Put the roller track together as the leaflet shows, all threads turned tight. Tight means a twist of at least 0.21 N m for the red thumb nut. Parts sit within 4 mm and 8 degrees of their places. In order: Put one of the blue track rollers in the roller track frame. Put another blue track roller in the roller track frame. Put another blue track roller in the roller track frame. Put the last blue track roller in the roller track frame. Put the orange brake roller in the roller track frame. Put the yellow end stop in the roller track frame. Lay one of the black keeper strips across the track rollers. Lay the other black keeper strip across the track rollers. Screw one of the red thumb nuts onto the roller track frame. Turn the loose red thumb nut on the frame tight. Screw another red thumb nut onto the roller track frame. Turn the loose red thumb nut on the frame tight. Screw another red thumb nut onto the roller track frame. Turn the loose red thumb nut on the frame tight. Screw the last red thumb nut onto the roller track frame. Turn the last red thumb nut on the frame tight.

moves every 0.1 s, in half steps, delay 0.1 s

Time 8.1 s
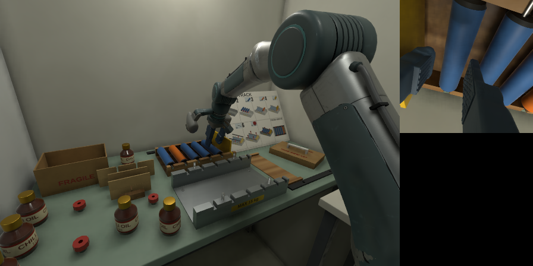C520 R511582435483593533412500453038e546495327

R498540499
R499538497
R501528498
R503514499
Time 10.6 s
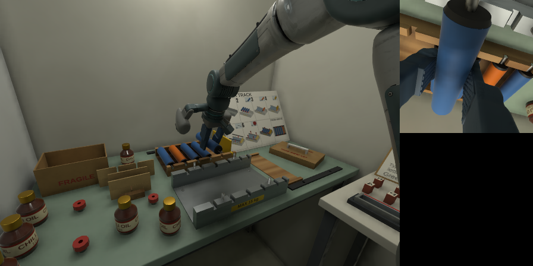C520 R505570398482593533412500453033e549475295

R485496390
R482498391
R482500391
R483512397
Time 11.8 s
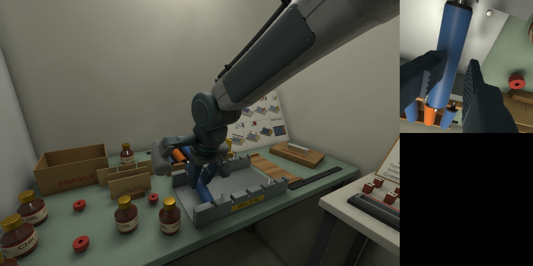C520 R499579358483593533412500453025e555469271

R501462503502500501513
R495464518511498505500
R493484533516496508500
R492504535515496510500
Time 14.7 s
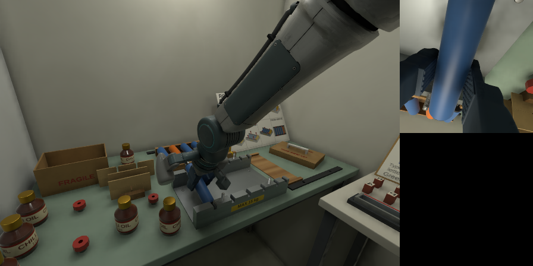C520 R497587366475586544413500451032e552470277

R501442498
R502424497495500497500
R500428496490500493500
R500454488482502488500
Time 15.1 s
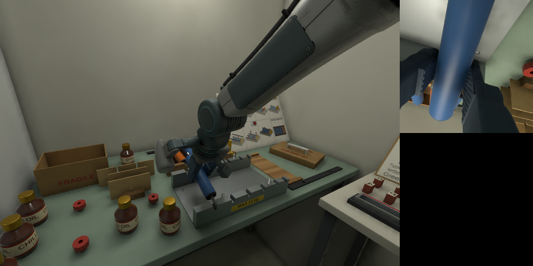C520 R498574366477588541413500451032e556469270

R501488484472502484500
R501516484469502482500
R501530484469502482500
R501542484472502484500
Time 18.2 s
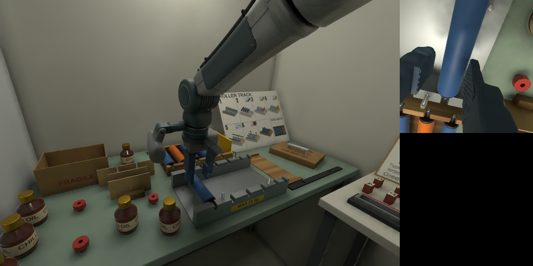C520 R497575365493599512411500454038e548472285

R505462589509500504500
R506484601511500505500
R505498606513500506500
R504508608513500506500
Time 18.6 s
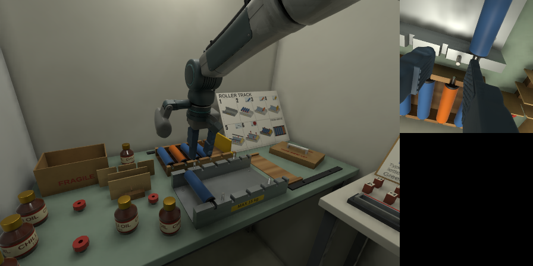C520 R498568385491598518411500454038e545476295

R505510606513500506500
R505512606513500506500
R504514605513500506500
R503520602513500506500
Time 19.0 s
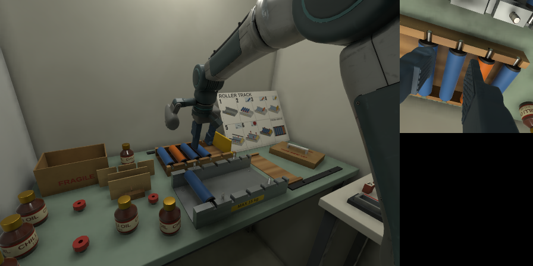C520 R499570408486596526412500453038e543483310

R503528595513500506500
R503538573511500505500
R501544546
R500530522505500503500
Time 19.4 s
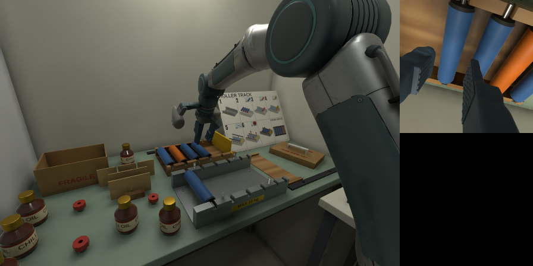C520 R500576427483593532412500453038e541491321

hold
hold
hold
R498516499
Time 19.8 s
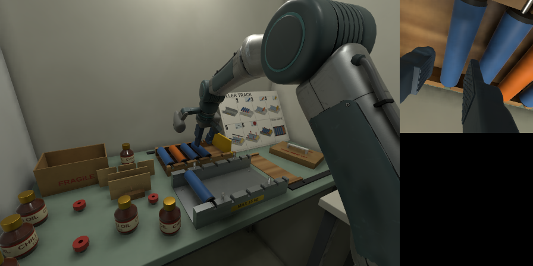C520 R500579428482592533412500453038e542492322

R497530498499498497500
R497538498
R499538497500500500500
R501540498
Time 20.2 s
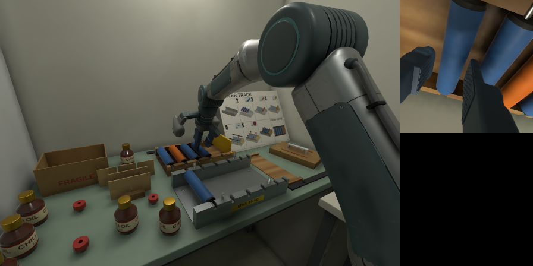C520 R499585429483593533412501452038e540494324

R501534498
R503520499
hold
R503502499
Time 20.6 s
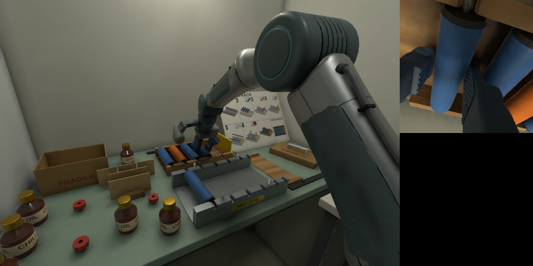C520 R499591429482593533412500453038e540495325

R501502498500500500487
hold
hold
hold
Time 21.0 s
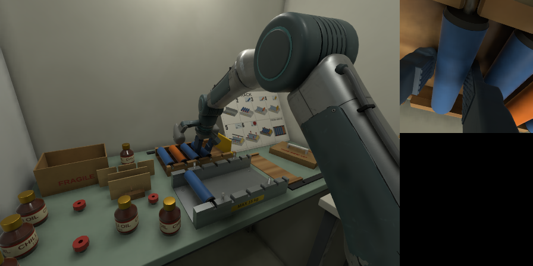C520 R499591429482593533412500453033e540495325

hold
hold
R500472496500500500490
R501444491
R505432474
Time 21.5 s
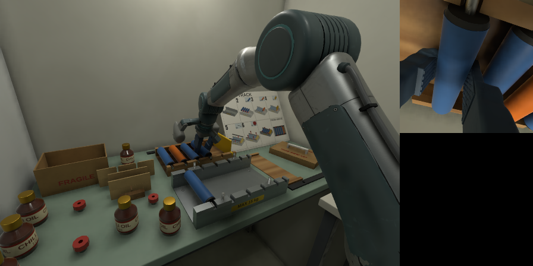C520 R500585428482593533412500453033e541493323

R509440456
R514454430
R516472413
R517486404
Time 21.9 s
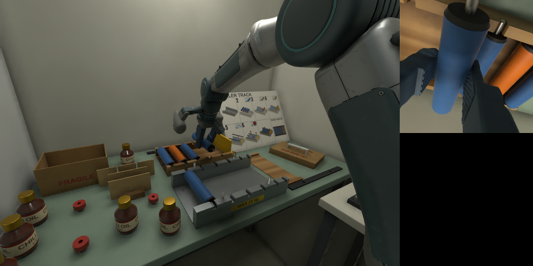C520 R502575414482593533412500453033e545483309

R518496402
R518500402
R518502402
R518502402
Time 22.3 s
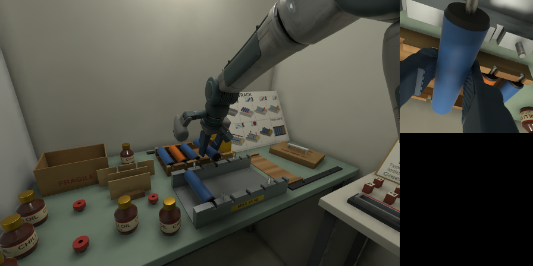C520 R506575393482593534412500453033e550474292

R518504402
R520506403
R519510408
R514516426
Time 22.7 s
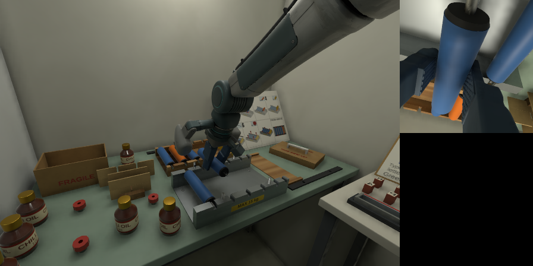C520 R510576372482593534412500453033e556470276

R510522447
R506516473
R502506489
hold
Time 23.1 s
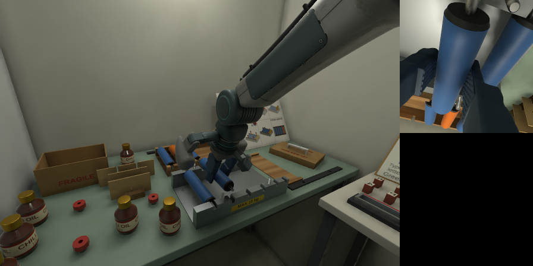C520 R511579365483593533412500453033e557469272

hold
R500510500
R501522498
R501528498
R501528498
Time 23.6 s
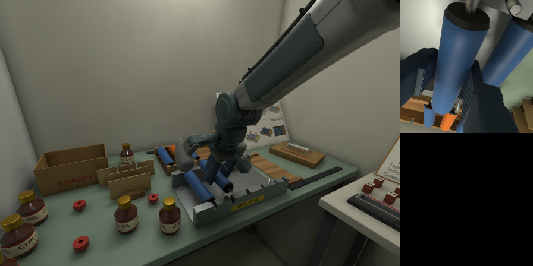C520 R511582365483593533412500453033e556469274

R501526498
R501524498
R501516498
hold
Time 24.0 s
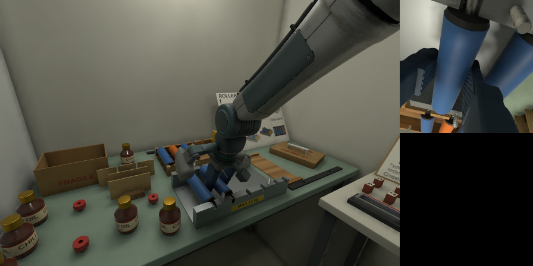C520 R511587365483593533412500453033e555470277

hold
R499502497500500500510
R499502497500500500505
hold
hold
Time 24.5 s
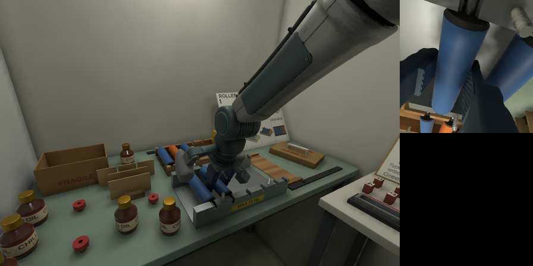C520 R511587365483593533412501453038e555470277

hold
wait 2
R498468503
R495436511
R488426530502500501500
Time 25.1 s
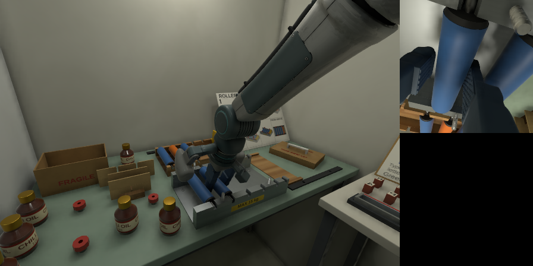C520 R511583366483593533412500453038e556469274

R478436552
R469458578502500501500
R463478595503500502500
R458494602503502502500
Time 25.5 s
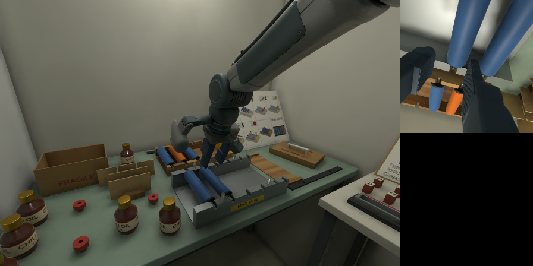C520 R505570380482592534412500453038e552471283

R458502602505502503500
R458506602505500503500
R458508602505500503500
R459516600506500502500
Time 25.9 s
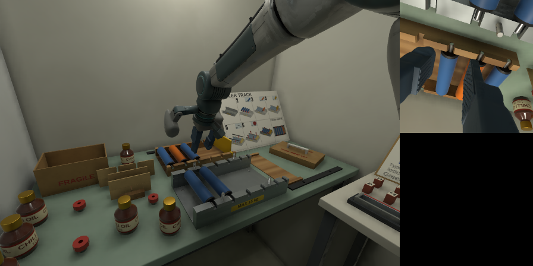C520 R496571402481591536412500453038e544479301

R463524595506500502500
R471536571
R480542546503500502500
R490526522
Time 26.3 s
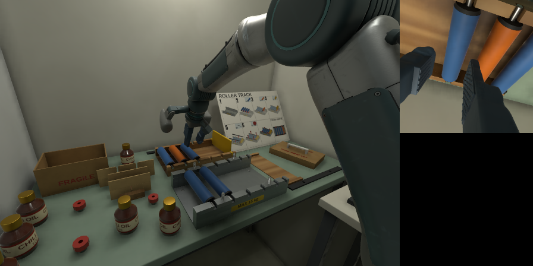C520 R489577420480591537412500453038e538488316

R498508506
hold
hold
R498516499
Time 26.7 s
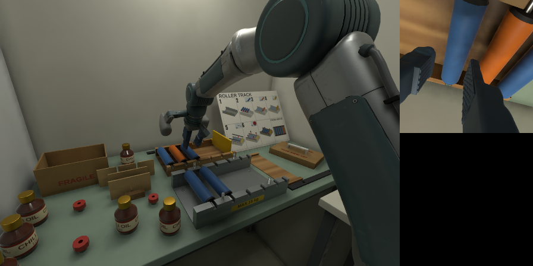C520 R488579422480590538412500453038e538489316

R496530500502498501500
R497538498
R499538497
R501540498
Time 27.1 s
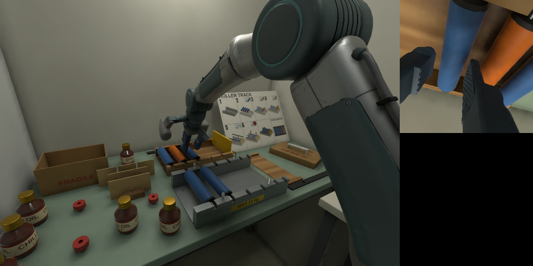C520 R487585422479590539412500453038e537491318

R501536498
R503520499
R503506499
hold
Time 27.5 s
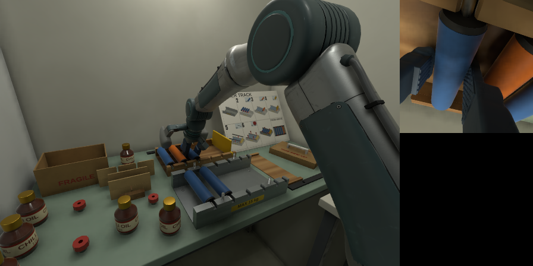C520 R487591423479590539412500453038e536492320

R501500498500500500487
R501500498
hold
hold
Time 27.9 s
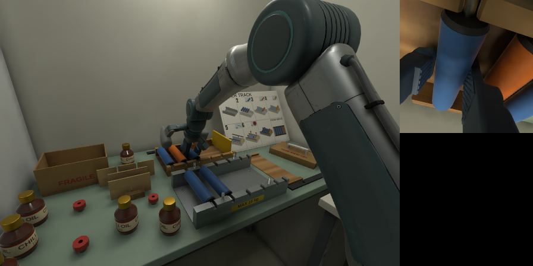C520 R487591423479590539412500453033e536492320

hold
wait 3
R501472498
R503444495
R510428485
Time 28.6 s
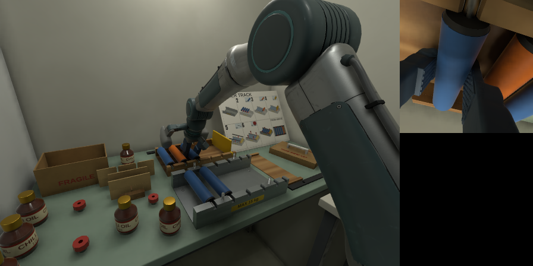C520 R488587423479590539412500453033e537490318

R520434473
R534446451
R548464433
R555484422
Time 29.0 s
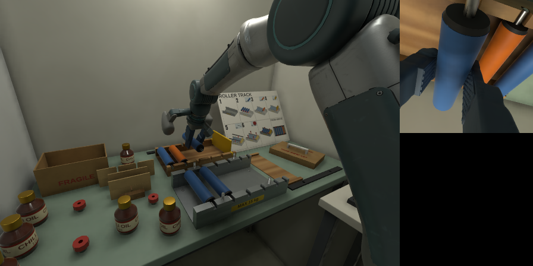C520 R493574415479590539412500452033e543481306

R557500420
R558506418
R558506418
R559506419
